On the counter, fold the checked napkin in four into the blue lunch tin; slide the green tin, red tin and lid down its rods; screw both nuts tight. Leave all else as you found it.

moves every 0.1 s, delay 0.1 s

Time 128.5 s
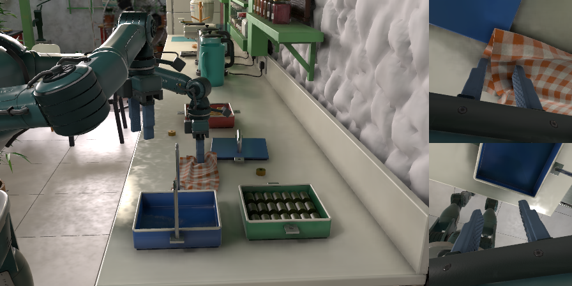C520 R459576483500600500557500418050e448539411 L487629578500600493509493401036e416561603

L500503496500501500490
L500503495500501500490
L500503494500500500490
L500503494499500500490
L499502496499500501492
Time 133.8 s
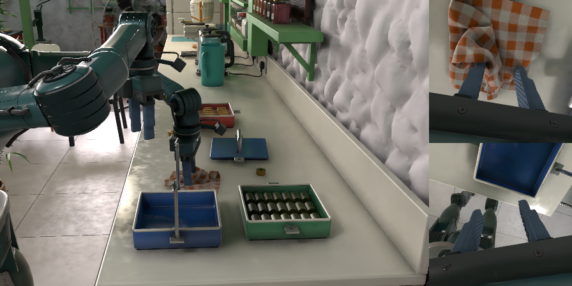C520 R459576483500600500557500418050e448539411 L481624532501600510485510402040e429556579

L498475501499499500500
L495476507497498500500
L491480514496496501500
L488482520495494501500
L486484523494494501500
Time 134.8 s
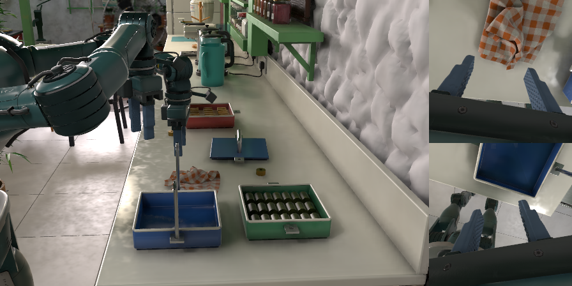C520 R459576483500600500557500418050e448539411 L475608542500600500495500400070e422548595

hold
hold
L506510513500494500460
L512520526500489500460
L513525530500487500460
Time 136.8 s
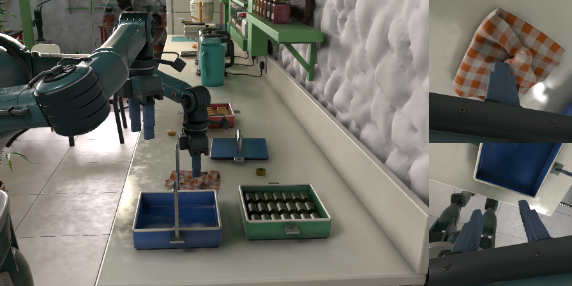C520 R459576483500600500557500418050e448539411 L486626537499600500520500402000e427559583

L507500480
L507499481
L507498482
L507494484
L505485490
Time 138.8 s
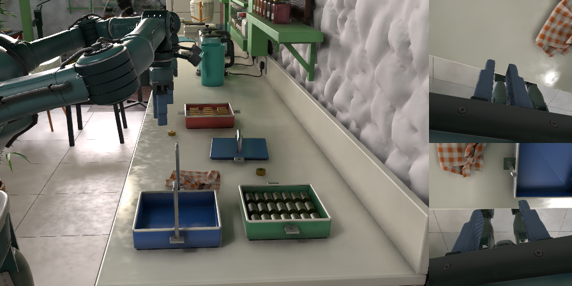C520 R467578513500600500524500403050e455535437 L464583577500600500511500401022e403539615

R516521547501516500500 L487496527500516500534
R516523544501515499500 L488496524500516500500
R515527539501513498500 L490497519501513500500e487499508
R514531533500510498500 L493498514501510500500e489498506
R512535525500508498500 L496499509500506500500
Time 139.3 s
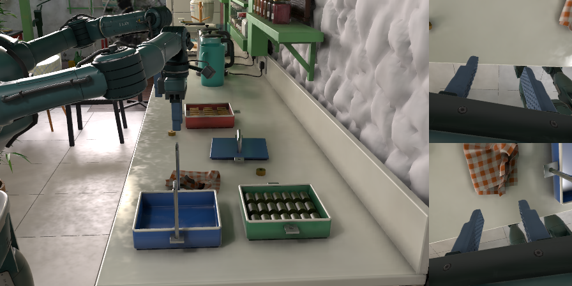C520 R474590536500600500498500400050e455540461 L458581590500600500484500401060e393540623

R510538520500506497500 L498499505500503501500
R508541516501505497500
R507539513501504497500 L500500500
R505525508
hold
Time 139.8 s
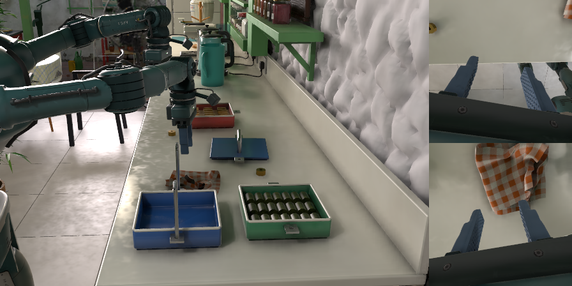C520 R479609545504600500488500401050e453550473 L457580591499600500480500402060e392540624

hold
hold
R504513502498499500488
R508525504496498501500
R509531505495497502500
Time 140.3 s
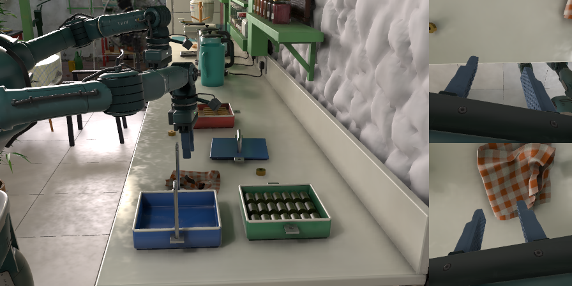C520 R480613546504600498489499401040e452552475 L457580591499600500480500402060e392540624

R509528504495497501500
R505524503497498501500
R503520501498499500500
R502517500
R501515500500499500462
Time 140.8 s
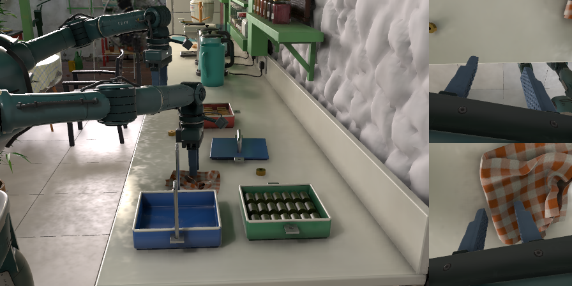C520 R483626547502600492492492401038e446561486 L457580591499600500480500402060e392540624

R500509498
R500504497
R500501495
R500501495
R500502495
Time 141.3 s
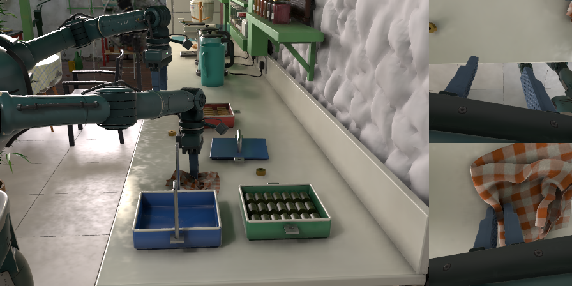C520 R483629546502600492493492401010e446563486 L457580591499600500480500402060e392540624

R500502495
hold
R500502498
hold
R500501499
R500495499
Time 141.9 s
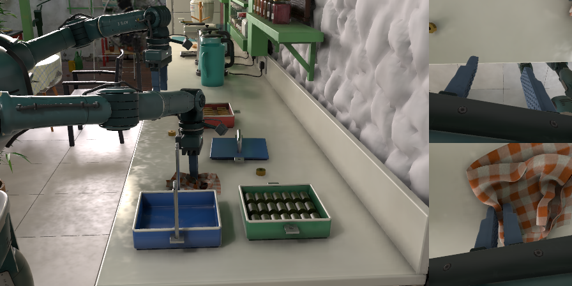C520 R483629545502600492493493401009e448563483 L457580592499600500480500402060e392540624

R500489498
R500484497501501500500
R500482496
R499481495503500501500
R500480494504500502500
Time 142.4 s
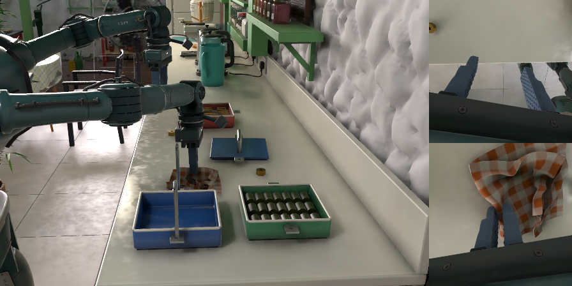C520 R483623543502600493492494401009e450559480 L457580591499600500480500402060e392540624

R500480492505500502500
R499481492504500502500
R499487495503500501500
hold
hold
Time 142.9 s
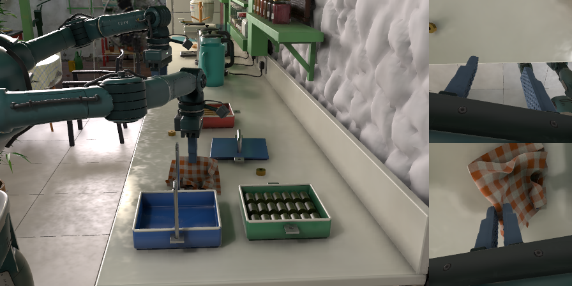C520 R483614540500600501493501400009e454554471 L457580591499600500480500402060e392540624

hold
hold
R497485500500502500500
R494469499500504500500
R488462496500506500500
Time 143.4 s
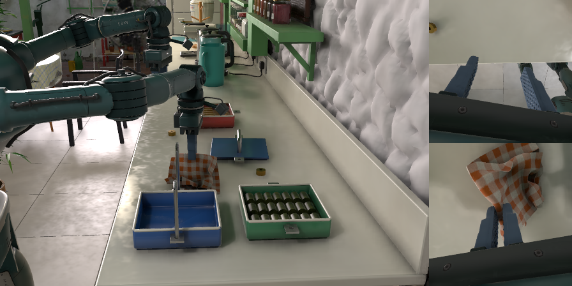C520 R482610540500600501491501400009e454553470 L457580592499600500480500402060e392540624

R482466493500509500500
R475471489500513500500e503479481
R468475484500517501500e503479476
R465478480500519501500
R464481477500521501500
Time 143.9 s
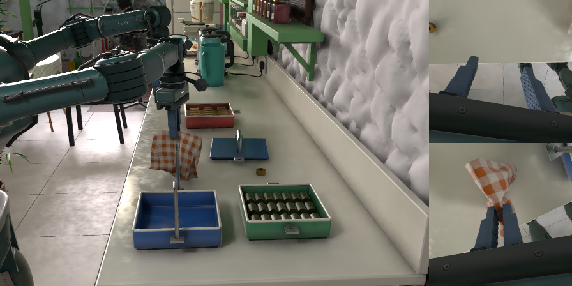C520 R470594534500600501469501405009e455542462 L457580592499600500480500402060e392540624

R466485473500522501500
R468489470500522501500
R470494465499522502500
R472497461499523501500
R476499459500523501500
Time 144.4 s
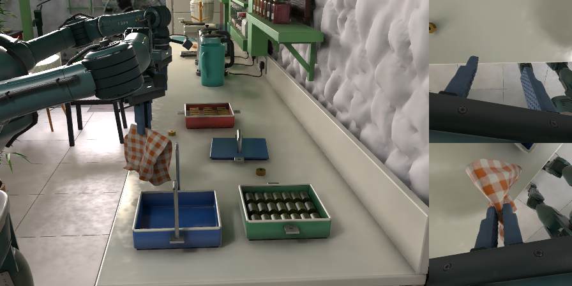C520 R453588518500600500435500424009e456536445 L457580592499600500480500402060e392540624

R480500458500524501500
R485501456500524501500e490496457
R490502455499524501500e488498456
R496502453499525501500e484499453
R501502452499526501500e481503452
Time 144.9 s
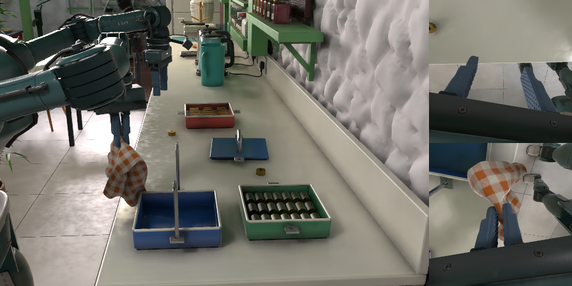C520 R445588495500600500409500459009e451534423 L457580592499600500480500402060e392540624

R503502452500525501500
R504502455500523501500
R503501471499515500500
hold
R500500500
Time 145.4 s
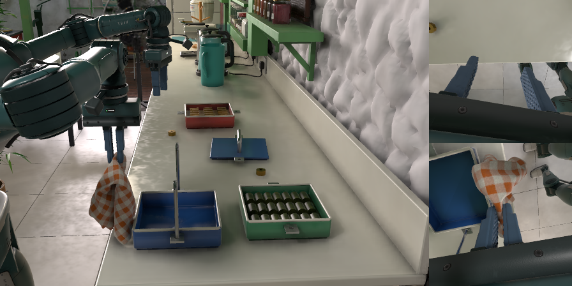C520 R446589475500600501400500495009e441537400 L457580591499600500480500402060e392540624

hold
hold
hold
hold
hold
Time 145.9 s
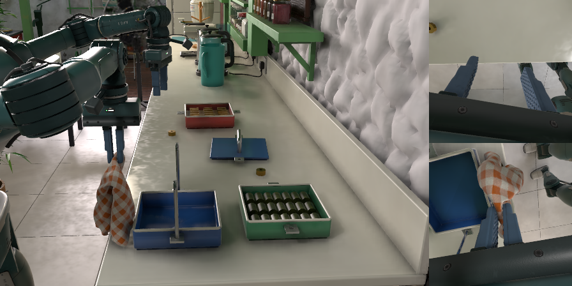C520 R446589475500600500400500494009e441537401 L457580591499600500480500402060e392540624

hold
hold
hold
hold
hold
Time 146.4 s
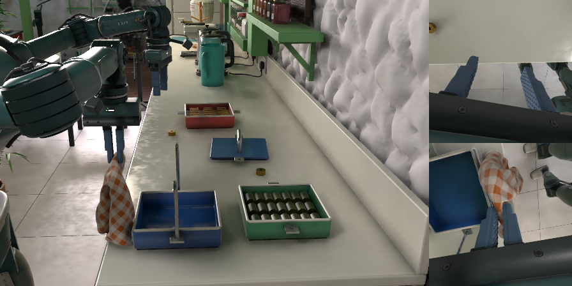C520 R446589475500600500400500494009e441537401 L457580591499600500480500402060e392540624

hold
hold
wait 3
R512506500500500502500
R525511501500500503500
R531514502500500504500
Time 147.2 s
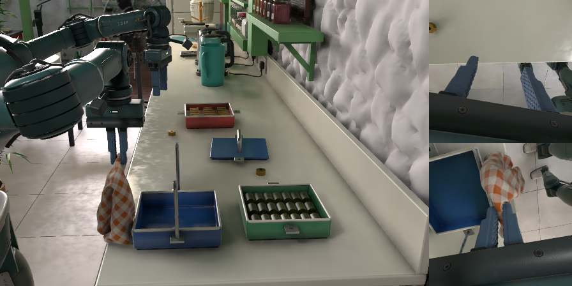C520 R449590476498600500400498494009e441537401 L457580591500600500480500402060e392540624

R530513502500500503500
R529514501500500503500
R528514501500500504500e507504509
R527515501500500504500
R527515502499500504500
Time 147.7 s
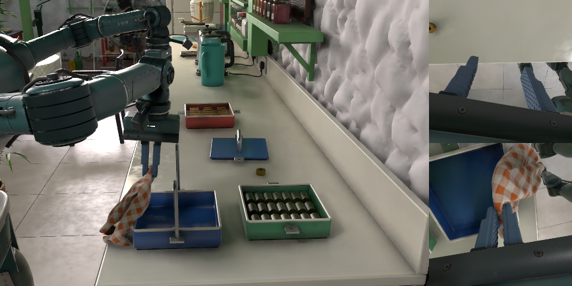C520 R465597477490599500401490494009e445542405 L457580591500600500480500402060e392540624

R526516501499500504500
R526516501500500504500
R525515501500500503500
R524515501500500503500
R523514501
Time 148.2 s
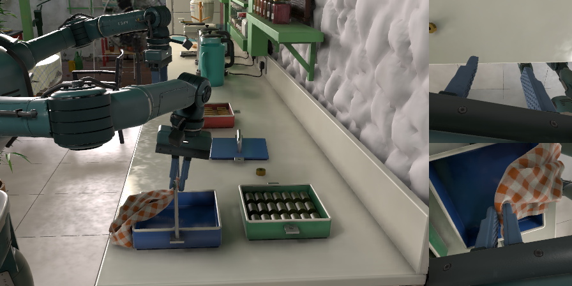C520 R478605477482598499402482495009e450546412 L457580591499600500480500402060e392540624

R522514501500500501500
R519515501
R514517500
R508520500500500500500
R503522500
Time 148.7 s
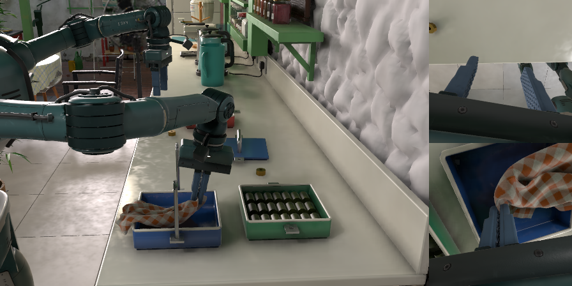C520 R488614478480598500402480494002e453550419 L457580592499600500480500402060e392540624

R501523500
R499523500
R499515500
hold
hold
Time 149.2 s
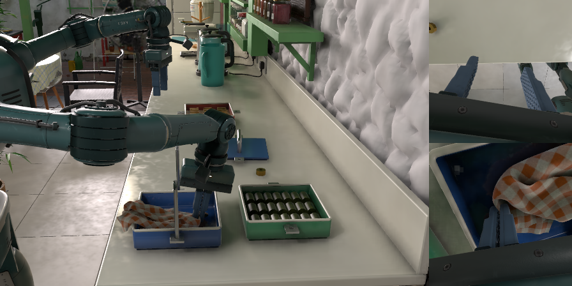C520 R488624478480598500402480495002e454556420 L457580591499600500480500402060e392540624

hold
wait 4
R497485500500500498500
R493470500500500496500
R491461500500500494500e494478487
R489460499500500495500e493478487
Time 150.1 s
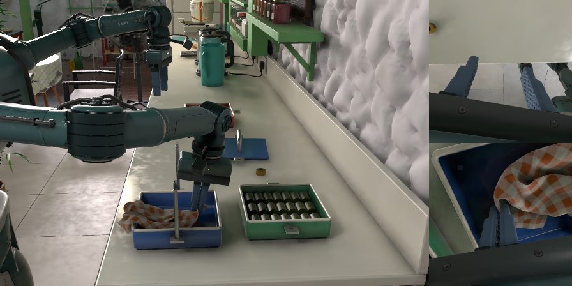C520 R487618478483599500402483495002e453553418 L457580592499600500480500402060e392540624

R488458499500500495500e492479487
R487456500500500495500e491478488
R485454500500500494500
R483453501501499495500
R480454502501496496500
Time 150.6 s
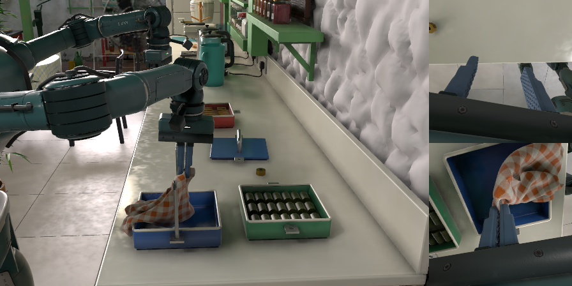C520 R480595477494600500400494494002e448541411 L457580592499600500480500402060e392540624

R476456503500492497500
R471459505500488498500
R467462508500485499500
R466468513500481500500
R467476520500477501500e501484513
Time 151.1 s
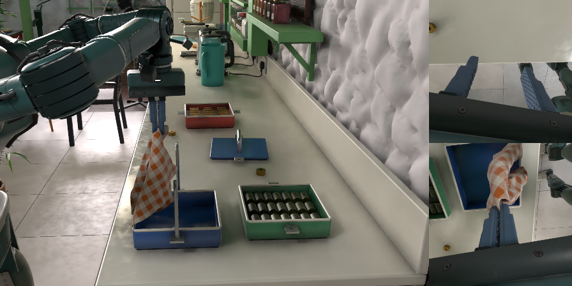C520 R466572479501600500402501478002e444532409 L457580591499600500480500402060e392540624

R470487528500473501500e505487520
R472495533500471501500
R473500537500470500500
R476501536501471500500
R485501523501481500500
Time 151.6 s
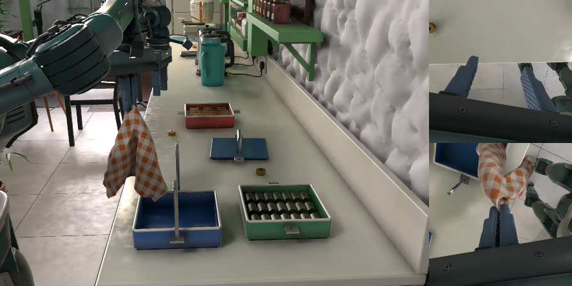C520 R450566494500600500424500435002e448526420 L457580591499600500480500402060e392540624

R495501508
hold
hold
hold
hold
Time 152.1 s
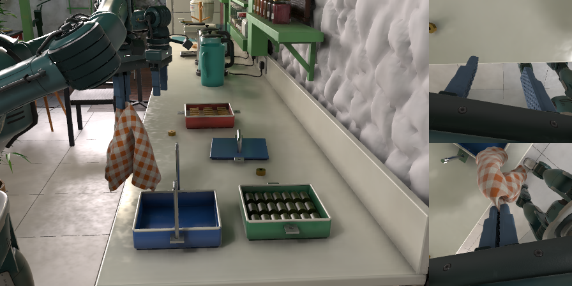C520 R447566499500600501436501423002e449526426 L457580591499600500480500402060e392540624

hold
hold
hold
hold
hold
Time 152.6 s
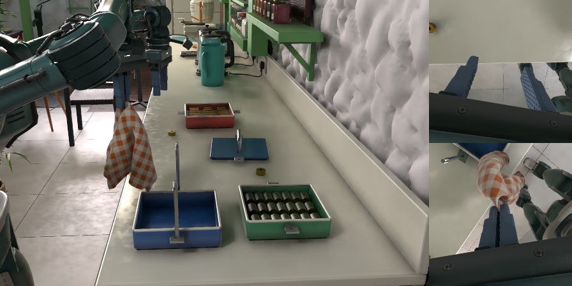C520 R447566500500600501436500423002e449526426 L457580591499600500480500402060e392540624

hold
hold
hold
hold
hold
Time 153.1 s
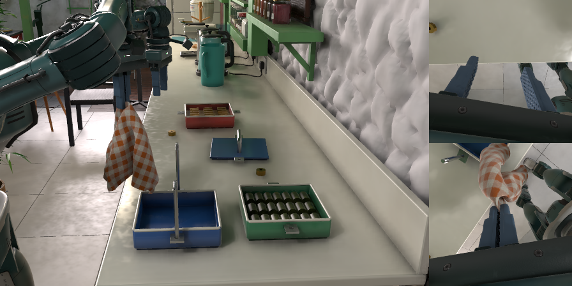C520 R447566500500600501436500423002e449526425 L457580592499600500480500402060e392540624

hold
hold
hold
hold
hold
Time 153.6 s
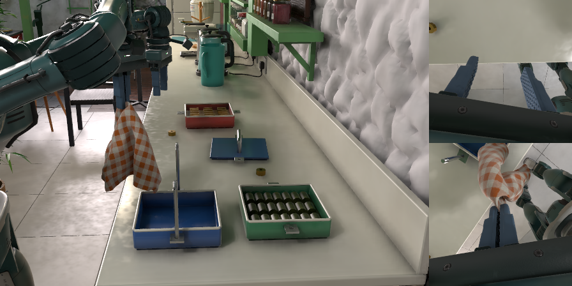C520 R447566500500600501436500423002e449526425 L457580591499600500480500402060e392540624

hold
hold
hold
hold
hold
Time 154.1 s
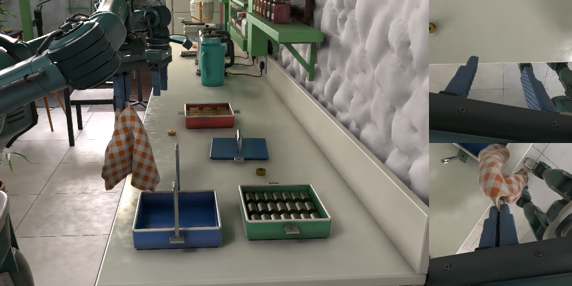C520 R447566500500600501436500423002e449526425 L457580591499600500480500402060e392540624

hold
hold
hold
hold
hold
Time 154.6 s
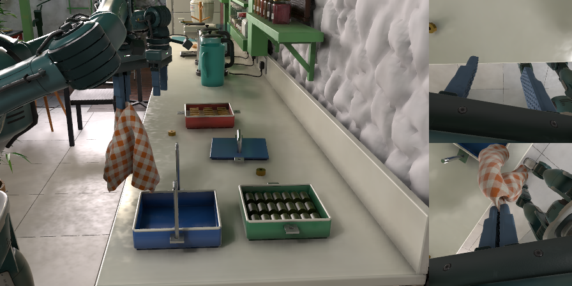C520 R447566500500600501436500423002e449526426 L457580591499600500480500402060e392540624

hold
hold
hold
hold
hold
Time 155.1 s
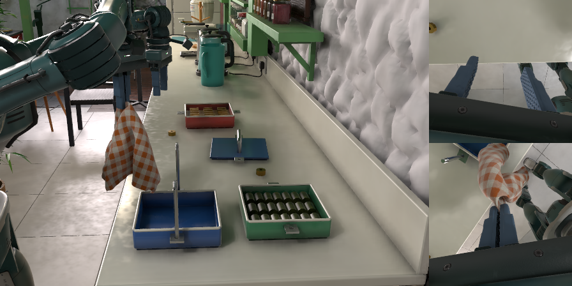C520 R447566500500600501436500423002e449526426 L457580591499600500480500402060e392540624

hold
hold
hold
hold
hold
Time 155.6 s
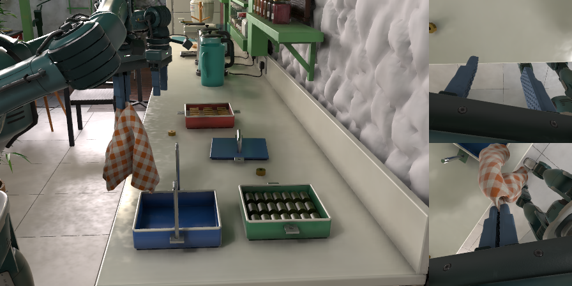C520 R447566500500600501436500423002e449526426 L457580591499600500480500402060e392540624

hold
hold
hold
hold
hold
R493501520500489500500
